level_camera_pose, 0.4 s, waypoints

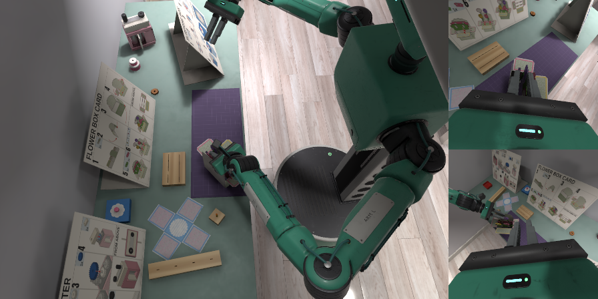R -60 739 769, -46 62 -63, -81 0 59, 13. L -54 1017 510, -46 66 60, 75 -7 65, 16. Base. Camera 1989, -2 89 45, 100 2 0
R485685442454562437419500559013 L486754377454566560575493565016 B500500500

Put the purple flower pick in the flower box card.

L491746372454566560575493565016
